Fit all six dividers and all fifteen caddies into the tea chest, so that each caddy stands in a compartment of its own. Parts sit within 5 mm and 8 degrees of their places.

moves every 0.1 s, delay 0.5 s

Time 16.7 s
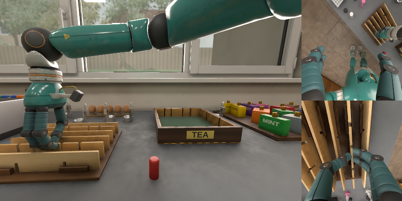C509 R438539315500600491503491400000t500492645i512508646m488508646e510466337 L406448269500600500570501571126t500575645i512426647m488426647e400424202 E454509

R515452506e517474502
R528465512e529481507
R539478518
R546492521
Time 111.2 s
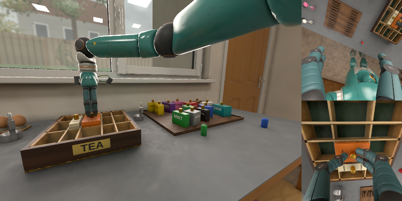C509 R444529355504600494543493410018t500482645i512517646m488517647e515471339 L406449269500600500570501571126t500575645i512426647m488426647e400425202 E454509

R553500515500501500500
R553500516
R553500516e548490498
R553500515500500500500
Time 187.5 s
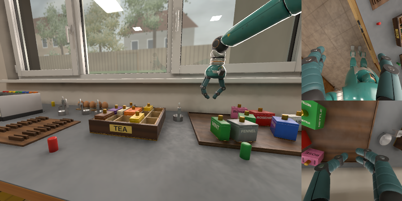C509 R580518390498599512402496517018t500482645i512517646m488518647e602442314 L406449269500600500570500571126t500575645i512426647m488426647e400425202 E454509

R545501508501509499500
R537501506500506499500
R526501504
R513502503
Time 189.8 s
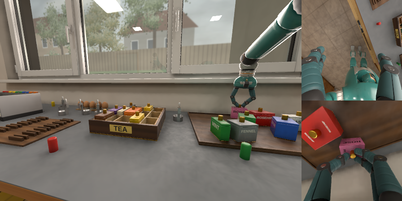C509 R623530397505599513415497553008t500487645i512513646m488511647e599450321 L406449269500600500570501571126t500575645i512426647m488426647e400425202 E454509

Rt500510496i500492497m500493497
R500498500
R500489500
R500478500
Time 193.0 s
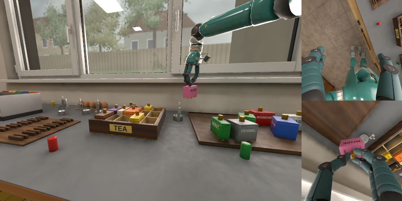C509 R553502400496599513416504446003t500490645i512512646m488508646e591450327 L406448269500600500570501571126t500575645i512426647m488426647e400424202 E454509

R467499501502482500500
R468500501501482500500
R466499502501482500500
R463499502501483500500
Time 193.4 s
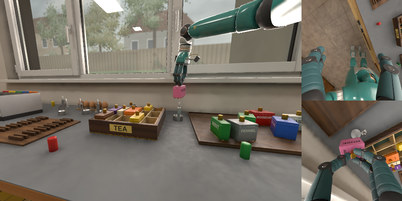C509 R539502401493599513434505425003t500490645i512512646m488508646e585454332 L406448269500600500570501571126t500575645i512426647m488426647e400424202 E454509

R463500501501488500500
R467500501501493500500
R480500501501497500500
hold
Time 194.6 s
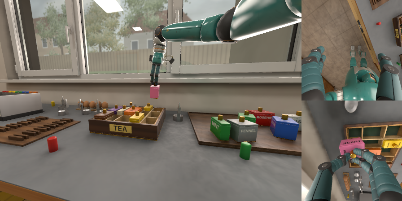C509 R507502402488599511475508404003t500490645i512512646m488508646e564459342 L406449269500600500570501571126t500575645i512426647m488426647e400424202 E454509

B549531504
B546529503
B539524502
B528517502
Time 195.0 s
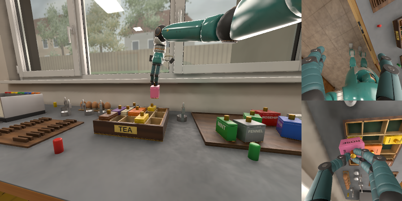C509 R507502403488599511474508404003t500490645i512512646m488508646e563459342 L406448269499600500570501571126t500575645i512426647m488426647e399425202 E454509

B515510501
hold
hold
hold
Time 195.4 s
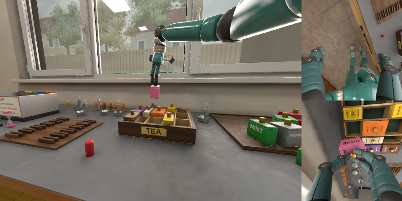C509 R507502403489599511474508404003t500490645i512512646m488508646e564459342 L406449269500600500570500571126t500575645i512426647m488426647e400424202 E454509

hold
hold
hold
hold
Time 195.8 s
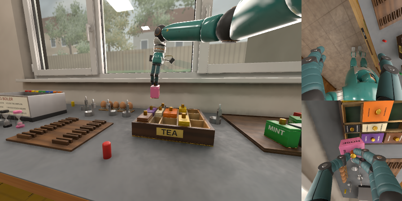C509 R508502403489599511474508404003t500490645i512512646m488508646e564459342 L406449269500600499570500571126t500575645i512426647m488426647e401424202 E454509

hold
hold
hold
R498505500
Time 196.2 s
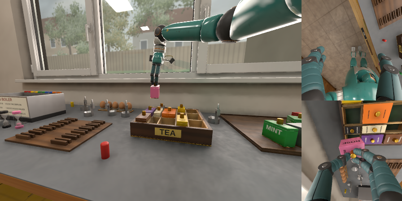C509 R507502403489599511474508404003t500490645i512512646m488508646e564459342 L406449269500600500570501571126t500575645i512426647m488426647e400424202 E454509

R496510501
R496513501
R498512500
R500507500
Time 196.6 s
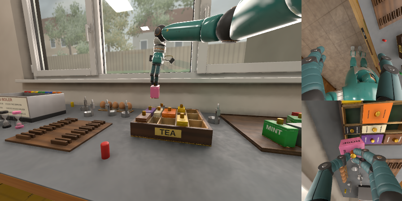C509 R507502403489599511474508404003t500490645i512512646m488508646e564459342 L406449269500600500570501571126t500575645i512426647m488426647e400424202 E454509

hold
R500500500
hold
hold
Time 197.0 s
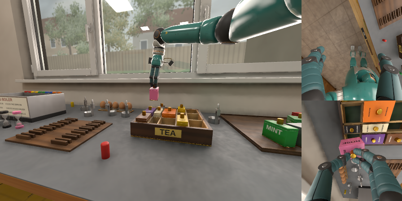C509 R506505403489599511474508404003t500490645i512512646m488508646e563460342 L406449269500600500570501571126t500575645i512426647m488426647e400424202 E454509

hold
hold
R500506501499502500500
R499513501498505499500
R498516501497506499500
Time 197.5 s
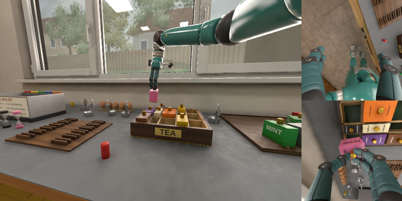C509 R506507403489599511474508404003t500490645i512512646m488508646e563461342 L406449269500600500570501571126t500575645i512426647m488426647e400424202 E454509

R498515502497505499500
R499515501499503499500
R500515500500502500500
R501512500
R500510500
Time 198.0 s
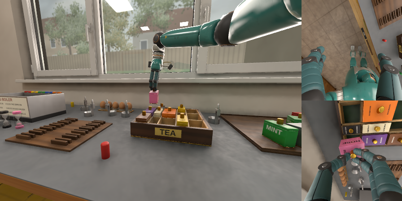C509 R506510403490599510471507404003t500490645i512512646m488508646e562462343 L406449269500600500570501571126t500575645i512426647m488426647e400424202 E454509

R500507499499500500500
R499505499497499500500
R500505502495500501500
R501509505494500502500
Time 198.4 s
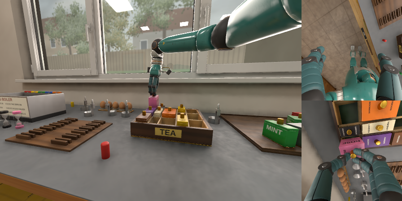C509 R506517403491599508466505406003t500490645i512512646m488508646e561465343 L406449269500600500570501571126t500575645i512426647m488426647e400424202 E454509

R502514505494500502500
R501518504495500502500
R500518503
R500516501t500506498i500492497m500497499
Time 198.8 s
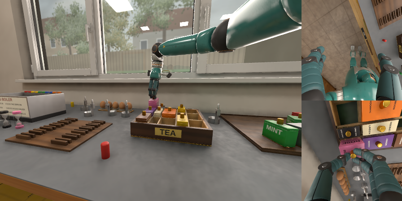C509 R506520403491599506466503406003t500490645i512512646m488508646e560466343 L406449269500600500570501571126t500575645i512426647m488426647e400424202 E454509

R500509500t500502499i500497499m500499499
Rt500499500i500501500m500501500
Rt500498500i500502500m500502500
Rt500497500i500503500m500504500
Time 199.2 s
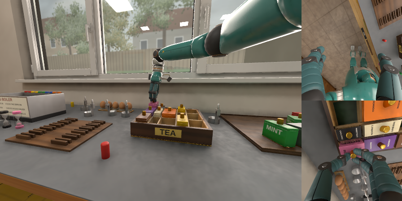C509 R506526405488599498466494406003t500490645i512512646m488508646e556470344 L406449269500600500570501571126t500575645i512426647m488426647e400424202 E454509

Rt500496500i500504500m500505500
Rt500495500i500505500m500509500
Ri500503500m500506500
Ri500500501
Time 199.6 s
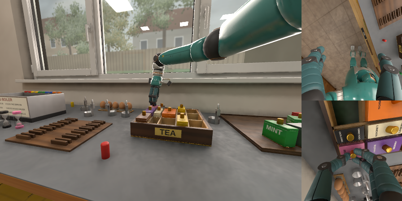C509 R506530405488599497466493406005t500489645i512513646m488508646e555472345 L406449269500600500570501571126t500575645i512426647m488426647e400424202 E454509

Ri500499500
hold
hold
R501489500
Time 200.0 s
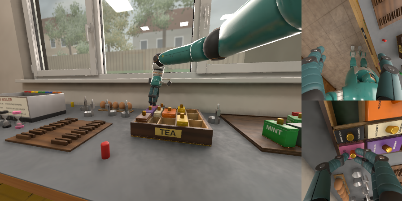C509 R506530405488599497466493406015t500484645i512518646m488515646e555472345 L406449269500600500570501571126t500575645i512426647m488426647e400424202 E454509

R502479499
R511474498
R524476496500499499500
R537484493500497499500
R547494491499496498500
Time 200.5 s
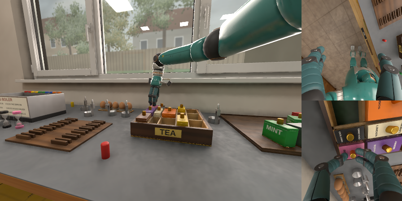C509 R506530405488599497466493406017t500482645i512517646m488517646e555472345 L406449269500600500570501571126t500575645i512426647m488426647e400424202 E454509

R552499491500495497500
R552500491500494497500
R552500490500494497500
R552500490500494497500
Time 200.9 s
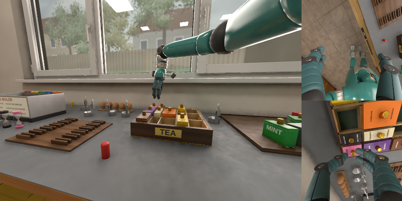C509 R513520404488599497467494406017t500482645i512517646m488517646e560467344 L406449269500600500570500571126t500575645i512426647m488426647e400424202 E454509

R552500490500494497500
R552500491500494498500
R552500491500494497500
R549500491500494497500
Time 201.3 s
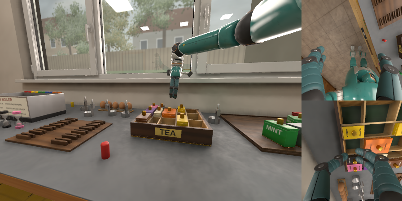C509 R535519400492600497474495404017t500482645i512517646m488517646e576462338 L406449269500600500570500571126t500575645i512426647m488426647e400424202 E454509

R543500492500496498500
R534500494500498499500
R520500496
hold
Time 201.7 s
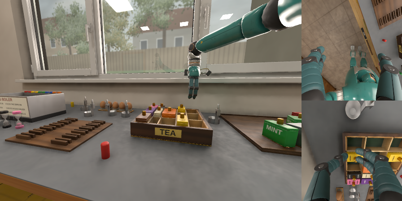C509 R558519395497600497483496402017t500482645i512517646m488517646e589454330 L406449269500600500570500571126t500575645i512426647m488426647e400424202 E454509

hold
hold
B500500497
B499499487
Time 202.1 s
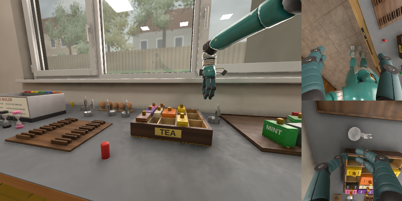C509 R575519392499600497488497401017t500482645i512517646m488517646e595448323 L406449269500600500570500571126t500575645i512426647m488426647e400424202 E454509

B498498472
B497497457
B496496446
B495496436
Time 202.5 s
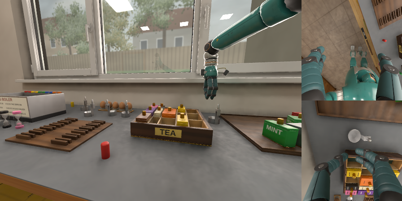C509 R575519392500600497488497401017t500482645i512517646m488517646e595447323 L406449269500600500570501571126t500575645i512426647m488426647e400424202 E454509

B494495430
B494495427
B494495426
B495496429
